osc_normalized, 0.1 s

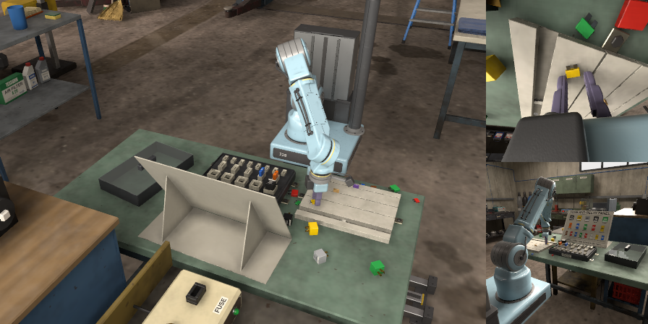R 553 198 29, -1 -1 -100, -86 -51 1, 24. Base. Camera 1688 454 941, -76 -34 -56, -41 91 -1

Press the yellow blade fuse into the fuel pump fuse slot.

[0.000, 0.000, 0.017, 0.000, 0.000, 0.000, 0.34, 0.000, 0.000, 0.000]
